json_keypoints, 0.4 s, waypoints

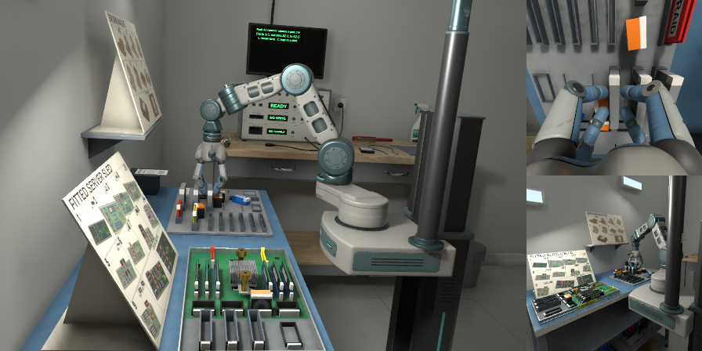R 498 -278 79, 0 0 -100, 70 -71 0, 35, tips 0 -27 158, 27 0 158, 0 27 158, -27 0 157. Base. Camera 513 1277 486, -12 -97 -22, -99 11 7
{"arm": {"points": [498.6, -278.4, 198.8, 478.8, -258.8, 78.9, 517.5, -297.7, 78.7], "thumb": [0.0, -27.0, 157.6], "index": [27.3, 0.0, 157.6], "middle": [0.0, 26.9, 157.6], "ring": [-27.2, 0.0, 157.3]}, "base": [0.0, 0.0, 0.000]}

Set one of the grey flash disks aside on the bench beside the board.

{"arm": {"points": [498.6, -278.2, 198.2, 482.3, -262.1, 78.2, 514.1, -294.0, 78.1], "thumb": [0.0, -22.0, 157.6], "index": [22.3, 0.0, 157.6], "middle": [0.0, 21.9, 157.6], "ring": [-22.2, 0.0, 157.3]}}
